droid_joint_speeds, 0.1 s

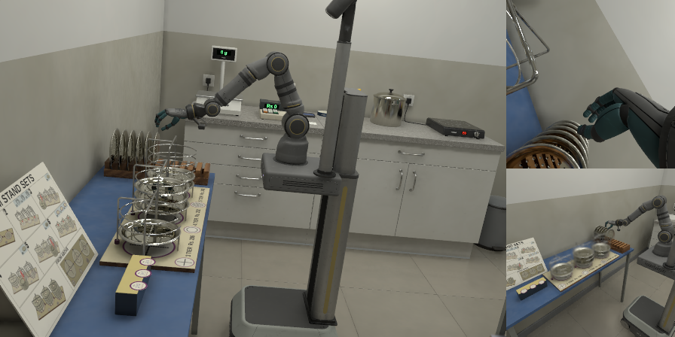R joints -4 17 2 119 -4 -30 -16, 602 71 1057, 63 -10 -77, 74 37 56, 15, tips 13 26 105, 18 53 105, 4 53 105. Torso joints 583. Base. Camera 329 2054 1511, -5 -96 -29, -99 3 10

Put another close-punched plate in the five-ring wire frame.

[0.28, 0.26, -0.03, 0.06, 0.03, -0.50, 0.54, 0.82, 0.000, 0.000, 0.000, 0.000, 0.000, 0.000, 0.000, 0.000, 0.000, 0.000, 0.000, 0.000, 0.00]
